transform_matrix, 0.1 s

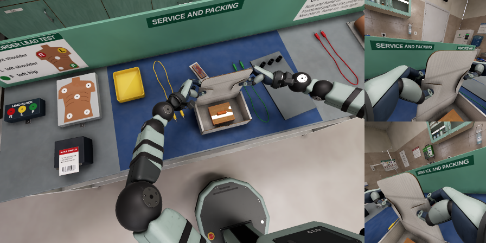R 638 -29 171, -11 93 -36, 99 14 6, 3, tips 12 31 103, 19 46 105, 5 45 103, -8 36 48. L 638 117 173, -7 -84 -54, -99 13 -7, 2, tips 12 -31 103, 20 -46 105, 4 -45 104, -8 -35 48. Base. Camera 350 261 779, 29 -5 -95, -24 -97 -2
right matrix: -0.111 0.988 -0.110 0.638 0.344 0.142 0.928 -0.029 0.932 0.065 -0.356 0.171; gripper: 0.003; thumb: 0.012 0.031 0.103; index: 0.019 0.046 0.105; middle: 0.005 0.045 0.103; ring: -0.008 0.036 0.048
left matrix: -0.128 -0.989 -0.069 0.638 -0.528 0.127 -0.840 0.117 0.839 -0.071 -0.539 0.173; gripper: 0.002; thumb: 0.012 -0.031 0.103; index: 0.020 -0.046 0.105; middle: 0.004 -0.045 0.104; ring: -0.008 -0.035 0.048
base: 0.000 0.000 0.000

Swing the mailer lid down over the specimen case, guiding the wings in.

right matrix: -0.138 0.985 -0.104 0.634 0.338 0.146 0.930 -0.030 0.931 0.093 -0.353 0.170; gripper: 0.000; thumb: 0.013 0.050 0.095; index: 0.018 0.035 0.100; middle: 0.004 0.037 0.099
left matrix: -0.152 -0.987 -0.054 0.633 -0.525 0.127 -0.842 0.117 0.837 -0.100 -0.537 0.173; gripper: 0.000; thumb: 0.012 -0.044 0.098; index: 0.018 -0.037 0.101; middle: 0.004 -0.039 0.101; ring: -0.008 -0.036 0.048
